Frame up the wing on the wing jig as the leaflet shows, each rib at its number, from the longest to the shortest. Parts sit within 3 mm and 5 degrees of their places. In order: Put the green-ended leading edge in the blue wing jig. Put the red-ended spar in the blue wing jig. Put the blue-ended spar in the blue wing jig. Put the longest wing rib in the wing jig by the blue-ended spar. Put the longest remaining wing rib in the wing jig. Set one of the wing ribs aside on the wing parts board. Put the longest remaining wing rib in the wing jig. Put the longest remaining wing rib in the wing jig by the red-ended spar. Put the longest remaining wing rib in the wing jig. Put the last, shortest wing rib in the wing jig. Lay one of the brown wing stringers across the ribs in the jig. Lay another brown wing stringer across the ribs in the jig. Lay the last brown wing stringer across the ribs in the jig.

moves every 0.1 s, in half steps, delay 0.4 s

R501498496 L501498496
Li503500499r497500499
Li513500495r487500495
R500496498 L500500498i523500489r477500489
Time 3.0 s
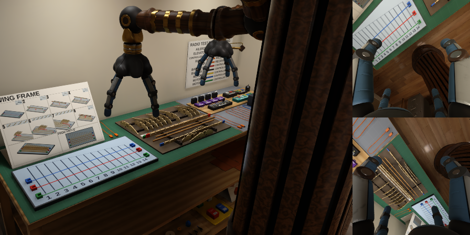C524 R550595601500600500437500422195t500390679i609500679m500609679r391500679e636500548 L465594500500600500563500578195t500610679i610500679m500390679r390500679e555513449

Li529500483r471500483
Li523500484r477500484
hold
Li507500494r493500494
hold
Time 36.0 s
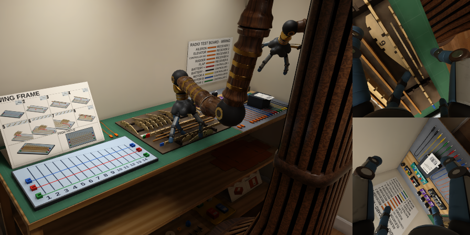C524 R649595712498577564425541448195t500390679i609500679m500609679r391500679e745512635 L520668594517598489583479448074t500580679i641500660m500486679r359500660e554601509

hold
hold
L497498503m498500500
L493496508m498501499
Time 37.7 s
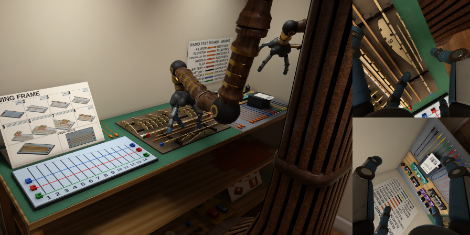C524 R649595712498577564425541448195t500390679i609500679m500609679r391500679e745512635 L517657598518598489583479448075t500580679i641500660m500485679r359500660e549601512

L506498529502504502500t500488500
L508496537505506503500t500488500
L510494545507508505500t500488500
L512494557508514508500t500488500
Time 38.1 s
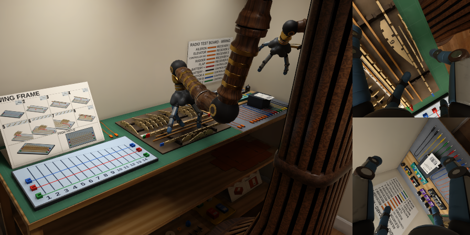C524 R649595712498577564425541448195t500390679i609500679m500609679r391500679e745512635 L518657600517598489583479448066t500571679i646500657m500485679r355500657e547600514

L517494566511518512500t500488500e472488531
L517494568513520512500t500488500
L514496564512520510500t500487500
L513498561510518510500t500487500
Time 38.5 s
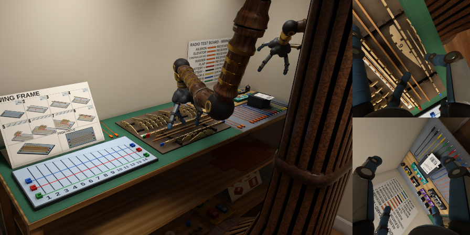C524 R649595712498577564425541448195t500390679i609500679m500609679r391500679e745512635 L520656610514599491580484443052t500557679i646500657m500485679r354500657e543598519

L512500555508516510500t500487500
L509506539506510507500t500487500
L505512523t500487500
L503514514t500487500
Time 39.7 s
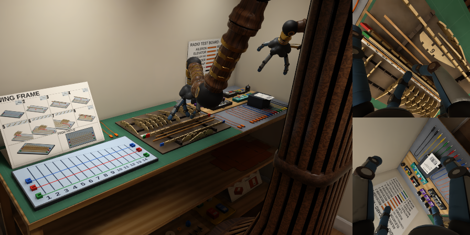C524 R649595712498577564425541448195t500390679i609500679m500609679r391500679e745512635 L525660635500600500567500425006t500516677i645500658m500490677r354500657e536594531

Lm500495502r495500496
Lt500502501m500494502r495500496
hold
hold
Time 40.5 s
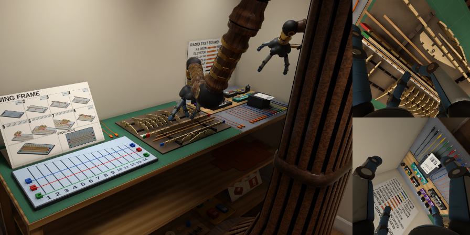C524 R649595712498577564425541448195t500390679i609500679m500609679r391500679e745512635 L525660635500600500567500426012t500516679i646500658m500484679r354500658e536594531

L500530500
L500530500
L500520498
L499512496
L499508496
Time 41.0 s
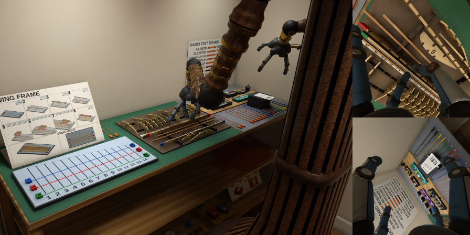C524 R649595712498577564425541448195t500390679i609500679m500609679r391500679e745512635 L525664635500600500567500426013t500516679i646500658m500484679r354500657e536594531

L500504498
hold
hold
Lt500497500m500503500
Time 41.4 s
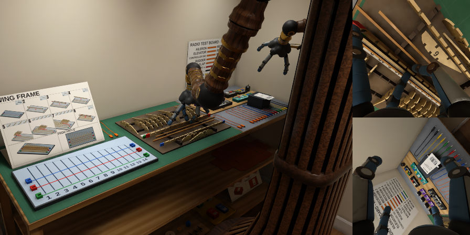C524 R649595712498577564425541448195t500390679i609500679m500609679r391500679e745512635 L525668635500600500567500426013t500516679i646500658m500484679r354500657e536594531

Lt500495500m500506500
Lt500495500
Lt500495500m500506499
Lm500507499
Lt500489493i497500502m500518489r503500503
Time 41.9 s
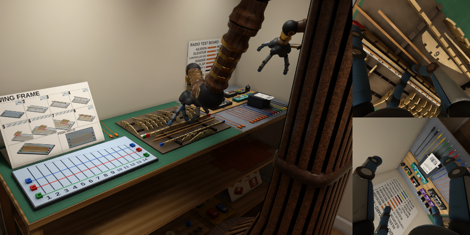C524 R649595712498577564425541448195t500390679i609500679m500609679r391500679e745512635 L525668635500600500567500426008t500514679i646500658m500486680r354500657e536594531

Lt500478483i494500505m500533474r507500506
Lt500469475i492500506m500543460r507500506
Li492500506m500541462r508500506
Li492500506m500541463r508500506
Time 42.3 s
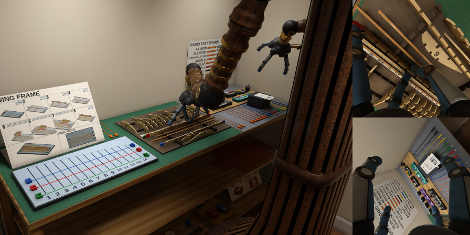C524 R649595712498577564425541448195t500390679i609500679m500609679r391500679e745512635 L525668635500600500567500426001t500511680i645500658m500490680r354500658e536594531

L499496496i492500506m500541464r508500506
L499488496r508500506
L501474496
L505458493
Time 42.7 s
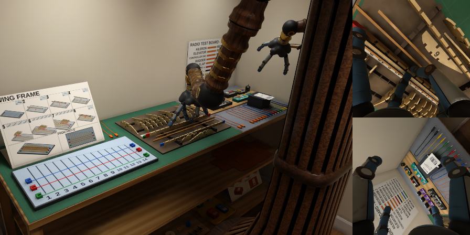C524 R649595712498577564425541448195t500390679i609500679m500609679r391500679e745512635 L525668635500600500567500426000t500510678i639500663m500491678r361500663e536594531

L513448485
L533456462
L551472442
L556496437
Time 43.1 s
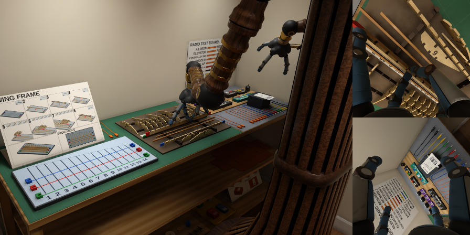C524 R649595712498577564425541448195t500390679i609500679m500609679r391500679e745512635 L525663635500600500567500426000t500510678i638500664m500491678r362500664e536594530

L549516444
L531530463
L511534485
L501526496
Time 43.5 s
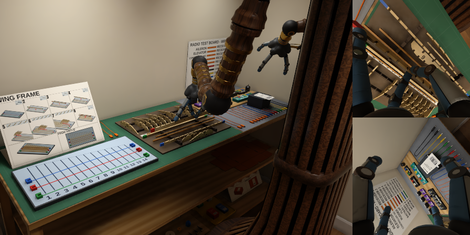C524 R649595712498577564425541448195t500390679i609500679m500609679r391500679e745512635 L534656625500600501567501426000t500510678i638500664m500491678r362500664e545598521

L500512498
L501504496
hold
hold
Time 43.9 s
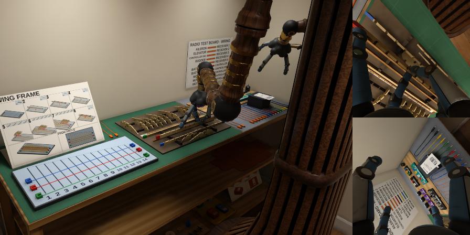C524 R649595712498577564425541448195t500390679i609500679m500609679r391500679e745512635 L538663620500600500567500426000t500510678i638500664m500491678r362500664e550600516

hold
hold
hold
hold
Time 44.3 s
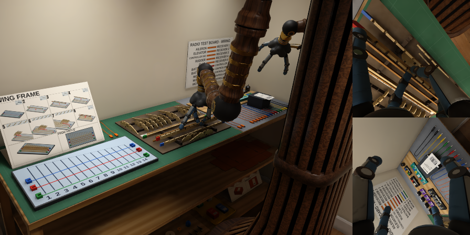C524 R649595712498577564425541448195t500390679i609500679m500609679r391500679e745512635 L538663620500600500567500426000t500510678i638500664m500491678r362500664e550600516

L498506498
L498514498
L498512498
L500508498
L501506496
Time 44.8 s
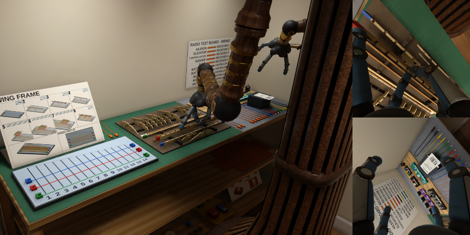C524 R649595712498577564425541448195t500390679i609500679m500609679r391500679e745512635 L538664620500600500567500426000t500510678i638500664m500491678r362500664e550600516

L501504496
L500502498
L496500501
L498500500
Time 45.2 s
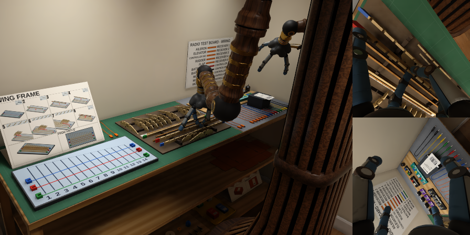C524 R649595712498577564425541448195t500390679i609500679m500609679r391500679e745512635 L538667620500600500567500426000t500510678i638500664m500491678r362500664e550600516

L500502498
L500504498
L500504498
hold
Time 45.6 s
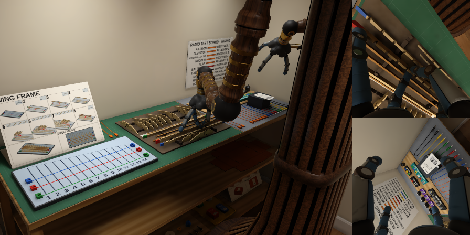C524 R649595712498577564425541448195t500390679i609500679m500609679r391500679e745512635 L538667620500600500567500426000t500510678i638500664m500492678r362500664e550600516

hold
Lt500477484i494500504m500533475r506500504
Lt500492495i498500501m500512493r502500501
Lt500501500i500500501m500499500r499500500
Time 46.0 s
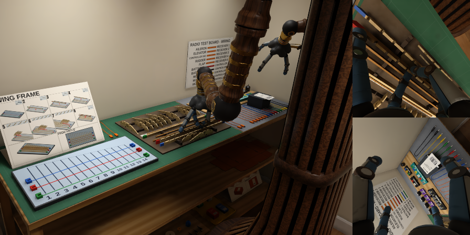C524 R649595712498577564425541448195t500390679i609500679m500609679r391500679e745512635 L538668620500600500567500426000t500510678i638500664m500491678r362500664e550600516

Lt500501500r500500501
Lt500501499m500498499r501500501
Lt500501499i500500499m500498499r501500501
Lt500502499i499500500m500497499r502500501
Li501500499m500498500r503500502
